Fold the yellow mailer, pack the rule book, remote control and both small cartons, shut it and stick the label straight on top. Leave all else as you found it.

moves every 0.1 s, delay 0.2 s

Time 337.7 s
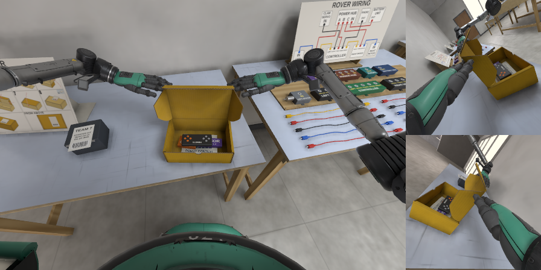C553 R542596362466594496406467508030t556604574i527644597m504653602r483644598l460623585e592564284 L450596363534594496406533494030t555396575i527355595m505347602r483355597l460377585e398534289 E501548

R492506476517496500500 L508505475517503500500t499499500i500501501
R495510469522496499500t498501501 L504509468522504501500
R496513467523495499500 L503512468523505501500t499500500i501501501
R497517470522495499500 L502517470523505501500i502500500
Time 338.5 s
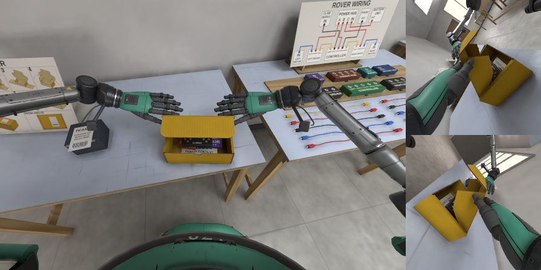C553 R534604346466588533406469484031t558603575i525644596m504653602r483644598l460623585e606573262 L458604347535588533406530517031t558397574i525355595m505347602r483355597l460377585e382536271 E501548

R504525482494501500500t495502499i503498502 L496525483495499500500t496498500
R506524484486503500500t495503499 L493524484486498500500t496498500i504505504
R508522486481504500500t496502499e502498501 L491522485481496500500i504504504
R506513491486503500500t501500500i502498502 L493513492486497501500t500500499i503504504
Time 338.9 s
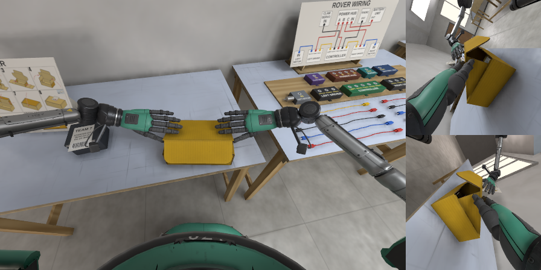C553 R535614338466586537406470482031t556603575i526645595m504653602r483644598l460623585e609575253 L457614339535586537407530520030t557397575i526355595m505347602r483355597l460377585e380538267 E501548

Rt502499500 Lt499500500i502503503
Rt502499500i500499501 Lt501501500i500504504
hold
R501496502500500500500 L499497502500500500500i499503503
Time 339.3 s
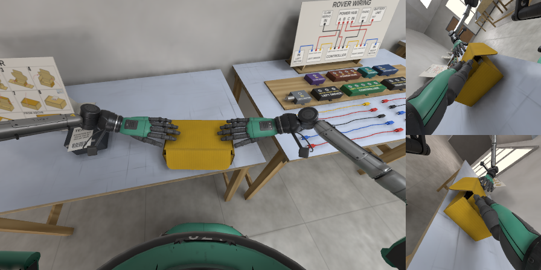C553 R537620333467592522406468492029t554604574i528643597m504653602r483644598l460623585e609574253 L454620334534592521406532510028t554396574i529358597m505347602r483355597l460377585e381539268 E501548

R502479512499500500500 L498480511499500500500t501500500
R504462519496501500500i499500500 L499463520496499501500
R508460507490502501500 L504462520486497504500i499501502
R513468489483504501500i499501499 L511472513475495507500i499499500
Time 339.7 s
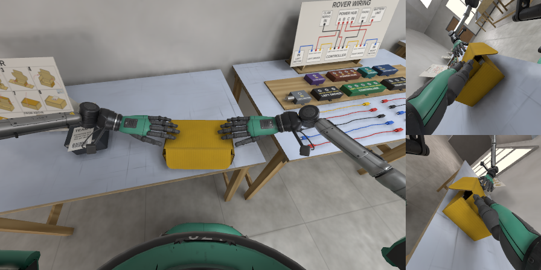C553 R538617335467592522406468492029t555604574i528643597m504653602r483644598l460623585e609574254 L454617336534592521406533510028t555396574i528360599m505347602r483355597l460377585e381538268 E501548

R515474477479505501500 L515479508468493509500i499497498e526479536
R511475477480507501500 L516482507467492509500i499497497
R490474490489513501500 L517487508470491508500i500498497
R467473504497519500500 L518494508474490506500
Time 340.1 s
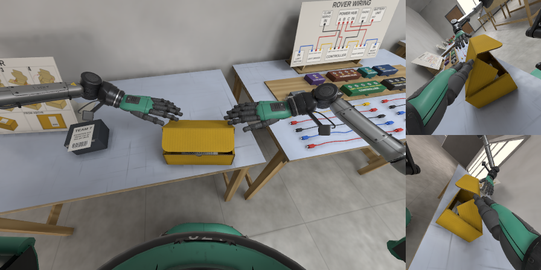C553 R542603332466594504406466503030t555604574i527643597m504653602r483644598l460623585e613568256 L457604341526596493403525495028t556396574i527359599m505347602r483355597l460377585e387531278 E501548

R455471511502522499500 L518496509477490505500i500499499
R453469513503523499500 L517496508477490504500
R453469513504524499500 L518496508477490504500
R452469513505524500500 L518497508477490504500
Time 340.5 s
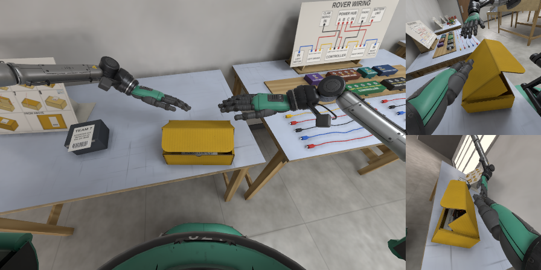C553 R532592332467594503410468529030t555604574i527644597m504653602r483644598l460623585e615565256 L464601343520589459404510475029t556396574i527357596m505347602r483355597l460377585e399528290 E501548

R452469513505523500500 L518497508478490505500
R452471512504524500500 L518498507478489505500
R457481502505528500500 L521502506478488505500
R462493490506532500500 L524508504477488505500
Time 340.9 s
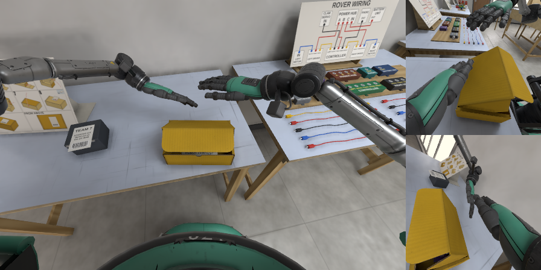C553 R513580337472595517423468556030t555604574i527644597m504653602r483644598l460623585e608566266 L471598346523573435409493460029t556396574i527356597m505347602r483355597l460377585e411531298 E501548

R467502481506535501500 L527512502478487506500
R469506477506537502500 L528514501478487506500
R469508475506537502500e434526514 L528515502478486506500
R471507476505535501500e433517513 L526515501479487506500
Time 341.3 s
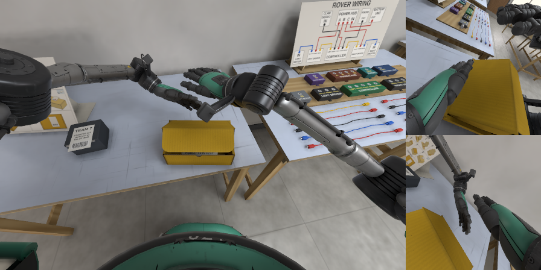C553 R498576335483593532454464581030t555604574i527644596m504653602r483644598l460623585e591575275 L481600347531551419418471450029t556396574i527356597m505347602r483355597l460377585e423537302 E501548

R481504484503522500500e454509508 L517510501487492504500
R492501493502509499500e480503503
R499501498e496500501
R500500499500500500500e499499501
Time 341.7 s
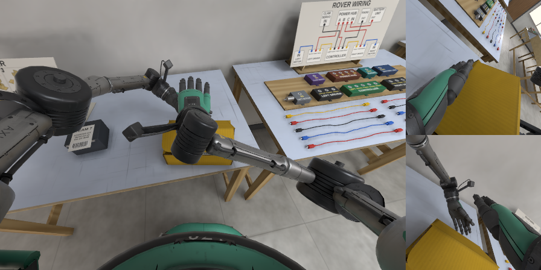C553 R488578327497591542495458591030t555604574i527644596m504653602r483644598l460623585e568583280 L492605348542530414429451448029t556396574i527356597m505347602r483355597l460377585e434545303 E501548

R500500500
hold
hold
hold
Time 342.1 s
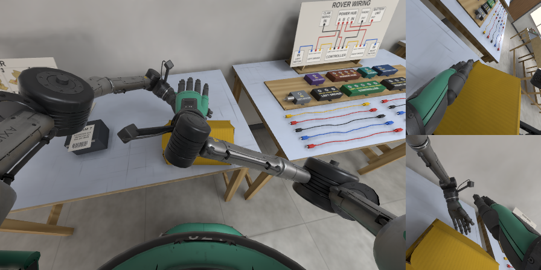C553 R488579327498591542496458591030t555604574i527644596m504653602r483644598l460623585e567583280 L492605348542530414430451448029t556396574i527356597m505347602r483355597l460377585e433545303 E501548

L500499499
L500498497
hold
hold
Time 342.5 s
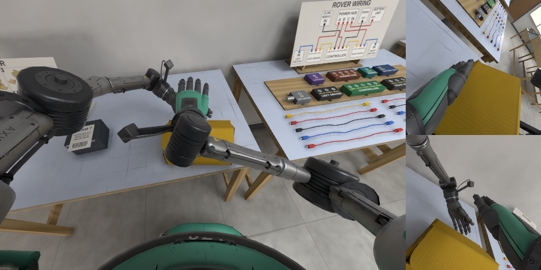C553 R488579327498591542496458591030t555604574i527644596m504653602r483644598l460623585e567583280 L492605348542530415430451448029t556396574i527356597m505347602r483355597l460377585e433545303 E501548

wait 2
Rt507495503i499497504m500499501
Rt522473517i498487513m500490509r501497504l500499501
Rt518444535i496478519m500478517r502487512l503495506
Rt487419545i496472520m499464519r504473520l506491510
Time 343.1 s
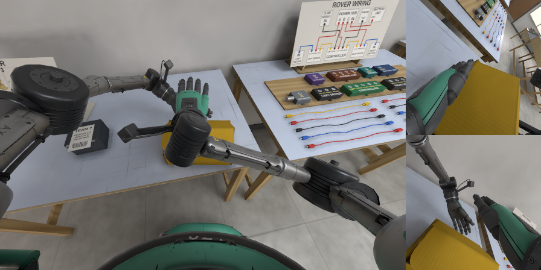C553 R488579327498591542496458591030t557603575i526643597m504653602r483644598l460623585e567583280 L492604347542530414430451448029t556396574i527356597m505347602r483355597l460377585e432544303 E501548

Rt442412532i497481512m499465513r504475516l510485514
Rt448440514i498484508r503479510l508489510
Rt465468499r501487505l504494505
Rr500493502l502496503
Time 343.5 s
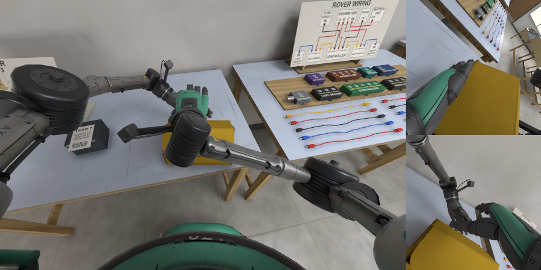C553 R488579327498591542496458591081t552519624i522614620m504616624r486620617l467614595e567583280 L492604347542530414430451448029t556396574i527356597m505347602r483355597l460377585e432544303 E501548

Rt493496498
R500500497t497506501i500496501m500495500r500495500l501495503 L500502498
R500503491t498512501i500490501m500489500r500490500l501492504 L500507496
R499505486t500516501i500486501m500488500r500488500l501492504 L499512494500499500500
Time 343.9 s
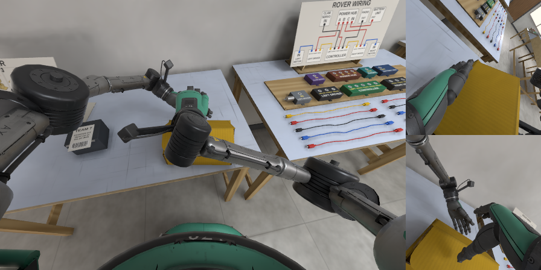C553 R488579327498591542496458591096t517488623i521606624m504607625r487607621l471605602e567583280 L492604347542530414430451448029t556396574i527356597m505347602r483355597l460377585e432544303 E501548

R499506484t500513500i500488500m500488500r500488500l500494503 L499515494
R499506484500500499500t500505500i500491500m500489500r500489500l500495503 L499515493
R499506485t500503500i500496500m500495500r500495500l500493503 L500515494
R499508489t500503500i501500500m501500500r500496500l501493502 L500513493
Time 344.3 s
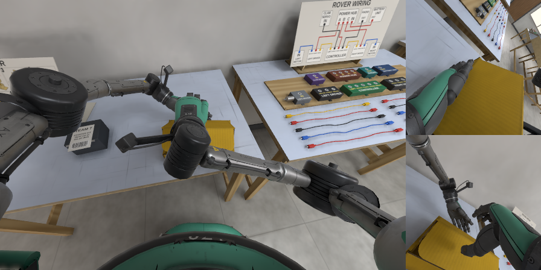C553 R488580322498591542496458590073t515505624i521591626m504593625r487593621l472597606e567585278 L492609345543530415430451448029t556396574i527356597m505347602r483355597l460377585e431546303 E501548

R500515497t500513500i500496500m500499500 L500509492
R501518504t500502500i500499500m500499500 L500504493
R500512504t500497500i500499500m500497500 L500500496
hold
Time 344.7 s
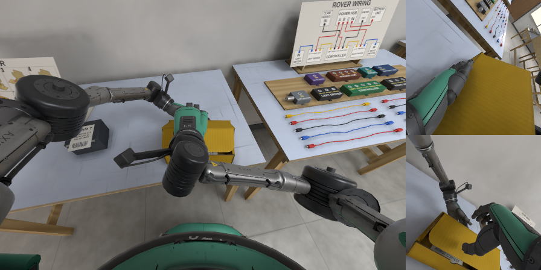C553 R488584318499591542496458591062t515511624i521587625m504588625r488586621l473588609e567586276 L492614342543530415430451448029t556396574i527356597m505347602r483355597l460377585e430548302 E501548

Rt500497500
L500500500
R500502501
R500510506500499500500 L500500498
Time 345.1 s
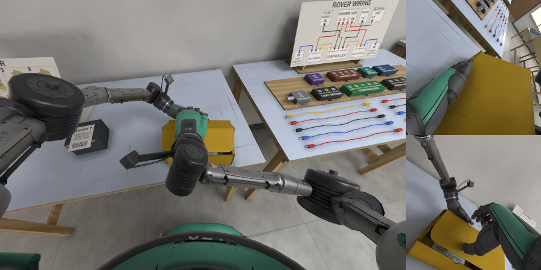C553 R488588319499591542496458591062t515508625i521585626m504586625r488586621l473588609e569587275 L492614341543530415430451448029t556396574i527356597m505347602r483355597l460377585e428547302 E501548

R500517510 L500501497
R501519511e509499498
R501519512 L500500499499500500500
R500518513 Ll499501501
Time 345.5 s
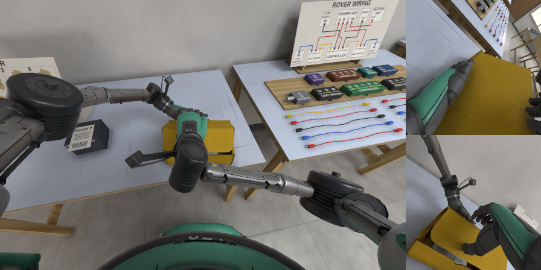C553 R487592322498591542495458591063t515507624i521585626m504586625r488586621l473588609e570587274 L492615341543531415430452447030t556396574i527356596m505347602r483355597l461377584e428547302 E501548

R500518510t499502500
R500518503
R500519496t499504500 Ll500501502
R500519492 Lr499500501
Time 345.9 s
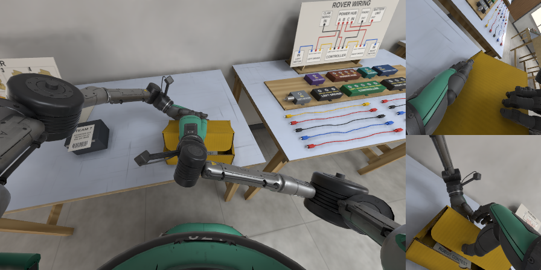C553 R487600326498591542495458591065t515506624i521585626m504586625r488586621l473588609e572588273 L492615341543530415430451447030t556396574i527356596m505347602r483355597l460377584e428547302 E501548

R501517490497500500500t500504500
R500511486489500500500e499502497 Ll500502502
R499508484481500500500e494502500 Lr500501500l500503503
R499508486478500499500t500499500 Ll499500500
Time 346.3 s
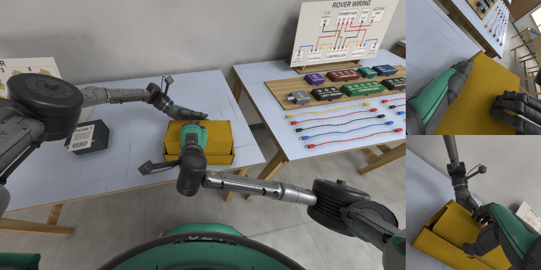C553 R488607322498592539495461592062t515509624i521586625m504586625r488586621l473588609e573590270 L492615341543530415430451447030t556396574i527356596m505347602r482355597l460377585e428547302 E501548

R500512490480500499500 Ll500498498
R500512494486500499500t500498500m500497500 Lr501501500
R500511497492500500500 Lr500497496l500499498
R500506498496500500500m500496500 Ll500499498
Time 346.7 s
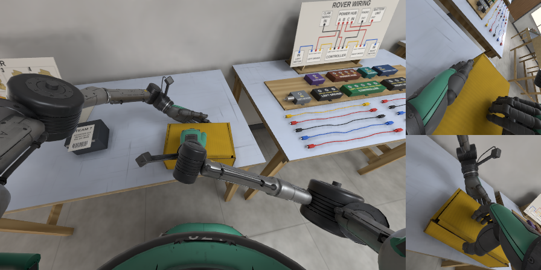C553 R487611316499599512495488599063t515509624i521586625m504588625r488586621l473588609e570591270 L492615341543530415430451448029t556396574i527356597m505347602r482358601l460377586e428547302 E501548

Ll500500499
Ll500500501
hold
R500495500m500496500 L500496502r500501500
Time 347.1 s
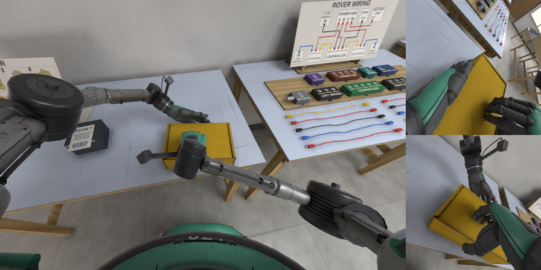C553 R487613315499600507495493600063t515508624i521586625m504587625r488586621l473588609e569591269 L492615341543530415430451448029t556396574i527356597m505347602r483358601l460377584e428547302 E501548

R501478501 L498486508501500500500r500497496
R504465504m500499500 L491479510504501499500
R511468510m500502500 L475479505510502498500
R517476515e509490511 L461483497515503497500e461473492
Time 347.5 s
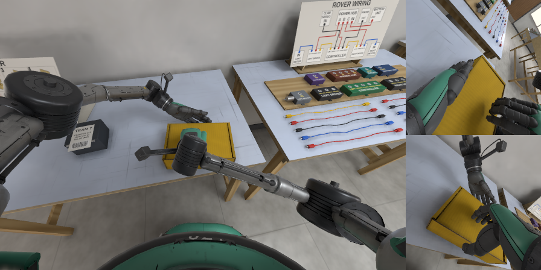C553 R488607316499600507495493600061t515508624i521586625m504583625r488586621l473588609e569591270 L491611343543531415430452447029t556396574i527356597m505347602r483359603l460377585e428546302 E501548

R519480517 L455484495517504496500
R519480517 L455484494517504496500
R520480517 L455484494517504496500
R517483515 L462486495514504496500
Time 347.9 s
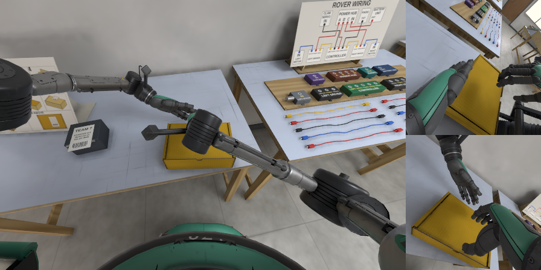C553 R495598322499600507495493600062t515508624i521586625m504585625r488586621l473588609e571587274 L475605342541546421426467442029t556396574i527356597m505347602r483358601l460377585e415536299 E501548

R509491508 L479492497508503498500
R503497503
hold
hold
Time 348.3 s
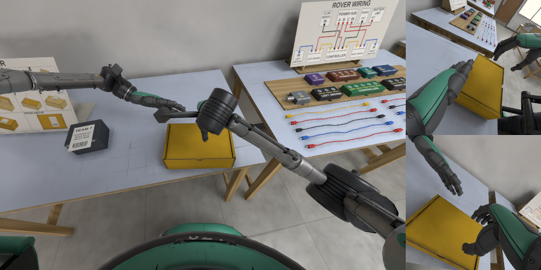C553 R500592327500600507495493600062t515508624i521586625m504585625r488586621l473588609e575585276 L463601341540557428422480441029t556396574i527356597m505347602r483358601l460377585e402531292 E501548

hold
R525497505508499501500t500502500i500499500m500498500r500498500l500498500 L481491497508498500500
R551495512516498501500t500507500i500493500m500493500r500493500l500492500 L462483495516497501500e461488466
R565494514520497502500i500492500m500493500r500493500 L452481495520496502500
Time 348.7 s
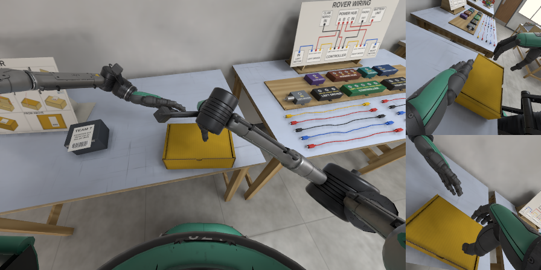C553 R500592327499600508495492600062t515508624i521586625m504585625r488586621l473588609e575584276 L463601340539557428422480441029t556396574i527356597m505347602r483358601l460377585e402531292 E501548

R565494513520497502500t501512499m500497500r500495500 L452485497520497503500
R564494514520498502500t500501500i500499500m500499500l500498500e568464449 L451492502520497503500r500501500
R563494516520498501500t500503500i500496500m500495500r500496500l500496500 L451498507520496502500
R563495516520497501500t501513498i500491499m500495499 L450500509520496502500r499496495e481509468
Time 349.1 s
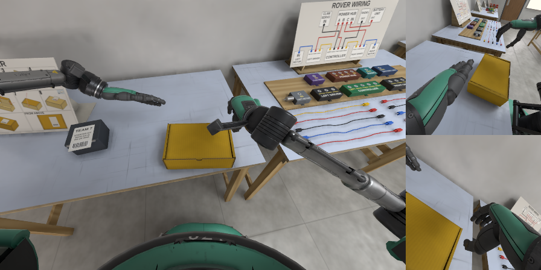C553 R526590334496594535492465593045t515518624i521578626m504579625r488579622l473580609e601579261 L443595340541576449426496433029t556396574i527356597m505347602r483358601l460377585e386527278 E501548

R563494515520497502500t500501500i500498500m500499500r500498500 L450501509520497503500r499494493
R562494514520497502500t500506499i500496499m500498500r500499500 L451501507520497503500
R557496514518497501500t499495501i500502500m500499501 L455501507519497502500
R536499509512498501500 L470501505513498502500
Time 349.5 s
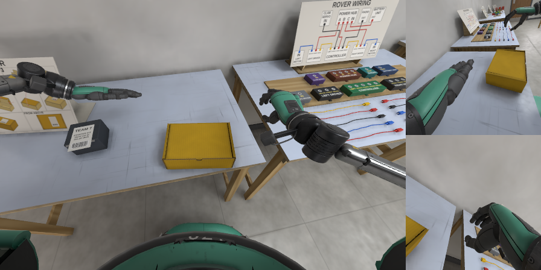C553 R553586342492580560490440579036t516523624i521573625m504575625r488575622l473577609e623557240 L423595345540588476429513431029t556396574i527356597m505347602r483358601l460377585e378529264 E501548

R514500504505499501500 L488501502505499501500r500501500
hold
Rt500499500 Lr500497496
hold
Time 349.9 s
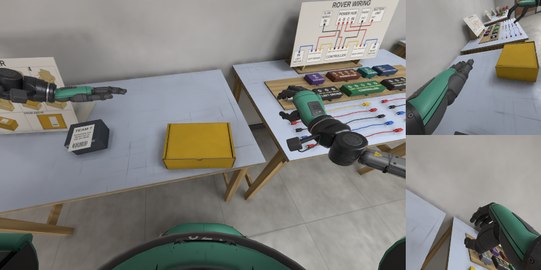C553 R565585345489570570489429570039t515520624i521574625m504574626r488575622l473576609e627542234 L412596347539592491431523432029t556396574i527356597m505347602r483360603l460377585e376531258 E501548

hold
hold
L501499500
hold
hold
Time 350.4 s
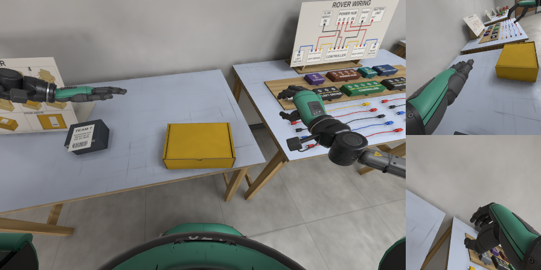C553 R565585345489570570489429570039t515520624i521574625m504574626r488575622l473576609e627542235 L412596347539592491431523432029t556396574i527356597m505347602r483359602l460377585e376531258 E501548

L500500500
hold
B500501500
B498505500
B495510499
R499499499 B492516499
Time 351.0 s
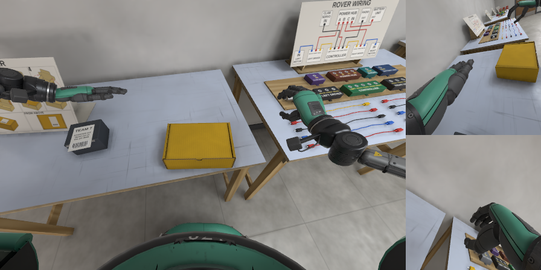C553 R565585345489570570489429570039t515520624i521574625m504574626r488575622l473576609e627542234 L412595347539592491431522432029t556396574i527356597m505347602r483359602l460377585e376531258 E501548

B489521499
B486527498
B484531497
B482536497
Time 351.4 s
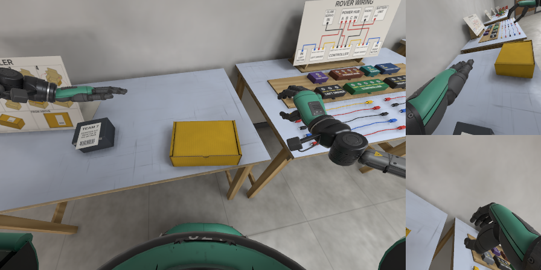C553 R565586345489571570489429570039t515520624i521574625m504574626r488575622l473576609e628542235 L412595347539592491430522432029t556396574i527356597m505347602r483359602l460377585e377531259 E501548

B480539498
B478543497
B477545497
B476547497
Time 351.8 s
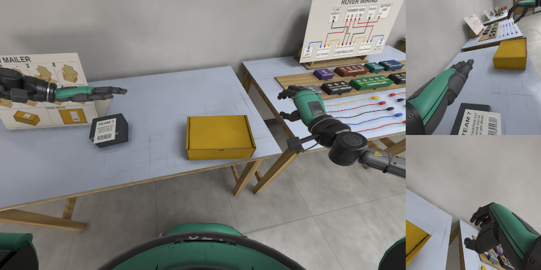C553 R565586345489571570489429570039t515520624i521574625m504574626r488575622l473576609e629542235 L412595347539592491430522432029t556396574i527356597m505347602r483359602l460377585e378531259 E501548

B476548497
B476549496
B476548497
B476546497
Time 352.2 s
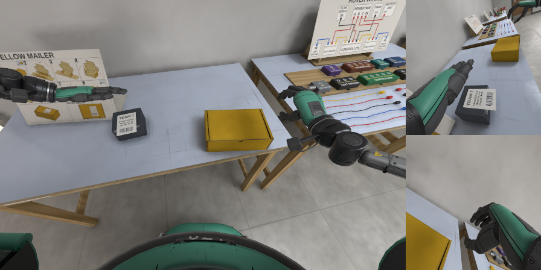C553 R565585345489570570489429570039t515520624i521574625m504574626r488575622l473576609e630542236 L413595347539592491431523432029t556396574i527356597m505347602r483359602l460377585e378531259 E501548

B477545497
B479542497
B480539497
B482535497
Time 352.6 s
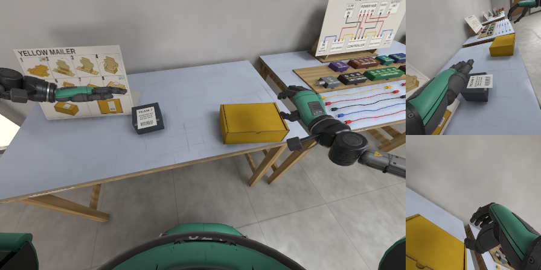C553 R565585345489570570489429570039t515520624i521574625m504574626r488575622l473576609e630542236 L413595347539592491431523432029t556396574i527356597m505347602r483359602l460377585e378531259 E501548

B484531498
B487526499
B490521499
B493515499
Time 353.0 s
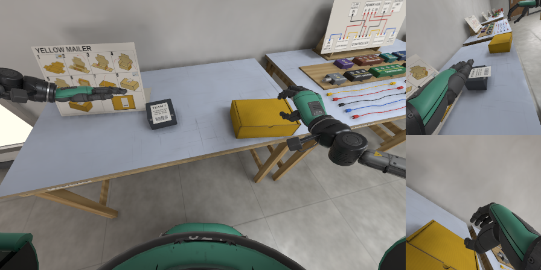C553 R565585345489570570489429570039t515520624i521574625m504574626r488575622l473576609e629542235 L413596347539592491431523432029t556396574i527356597m505347602r483359602l460377585e378531259 E501548

B495509499
hold
hold
hold
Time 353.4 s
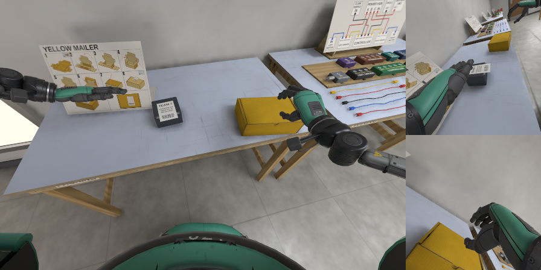C553 R565585345489571570489429570039t515520624i521574625m504574626r488575622l473576609e628542235 L413596347539592491431523432029t556396574i527356597m505347602r483359602l460377585e376531258 E501548

hold
R499499500
hold
hold
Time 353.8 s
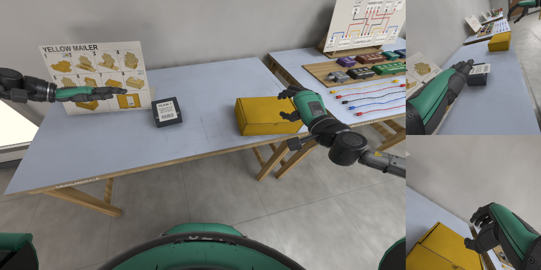C553 R565586345489571570489429570039t515520624i521574625m504574626r488575622l473576609e627542234 L413595347539592491431522432029t556396574i527356597m505347602r483359602l460377585e376531258 E501548

hold
R478506499502499501500
R455512498505498501500
R442515498506497501500e472574505
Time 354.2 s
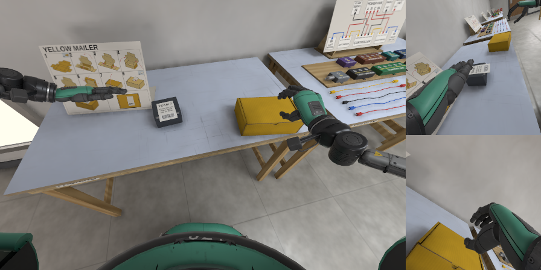C553 R565585345489570570489429569039t515520624i521574625m504574626r488575622l473576609e627542234 L413595347539592491431523432029t556396574i527356597m505347602r483359602l460377585e376531258 E501548

R441514498506497501500e467563509
R441514498506497502500e464555509
R442514498506496502500
R443514498506496502500
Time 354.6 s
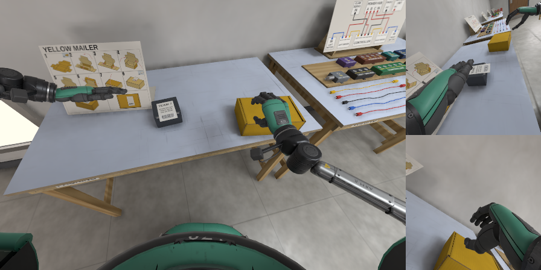C553 R541591345485564575488423563039t515520624i521574625m504574626r488575622l473576609e617569236 L413595347539592491431522432029t556396574i527356597m505347602r483359602l460377585e376531258 E501548

R443514498506497502500
R443515498506497502500e456533508
R443515498506496501500e457526509
R443514498506496501500e457522510
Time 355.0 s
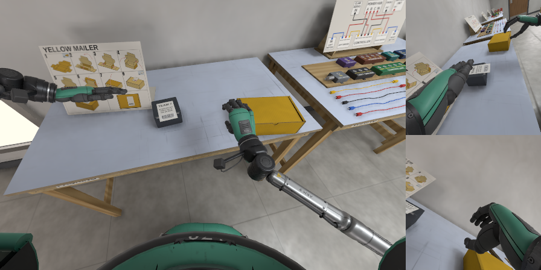C553 R517597344480557580488418556039t515520624i521574625m504574626r488575622l473576609e599589239 L413596347539592491431522432029t556396574i527356597m505347602r483359602l460377585e376531258 E501548

R443514497506496502500e457518510
R443514497506497502500e457514513
R443514498506497502500
R443514498506496501500
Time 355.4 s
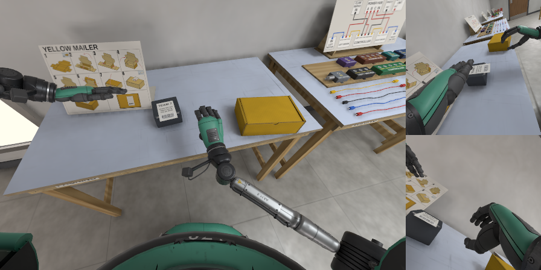C553 R493603343475549584487413547039t515520624i521574625m504574626r488575622l473576609e581598243 L413595347539592491431522432029t556396574i527356597m505347602r483359602l460377585e376531258 E501548

R447513498505496501500
R466508498503498501500
hold
hold
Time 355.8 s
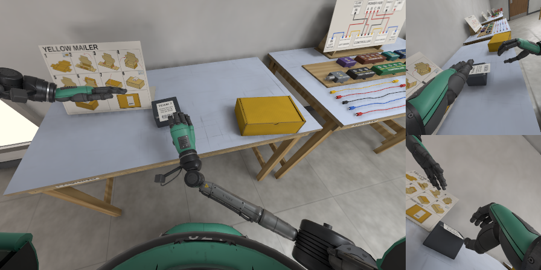C553 R470608343471542586486409539039t515520624i521574625m504574626r488575622l473576609e563601249 L413595347539592491431522432029t556396574i527356597m505347602r483359602l460377585e376531258 E501548

hold
hold
R497509509
R494518518
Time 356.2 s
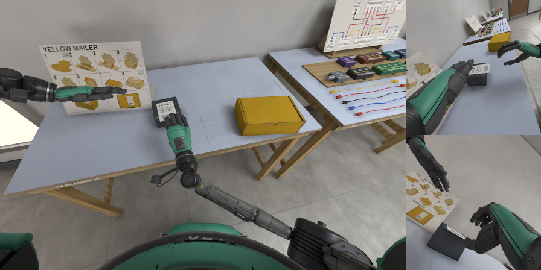C553 R469608342471541586487409539039t515520624i521574625m504574626r488575622l473576609e561601250 L413595347539592491431523432029t556396574i527356597m505347602r483359602l460377585e376531258 E501548

R492519523
R493515523
R493508523
R492503523
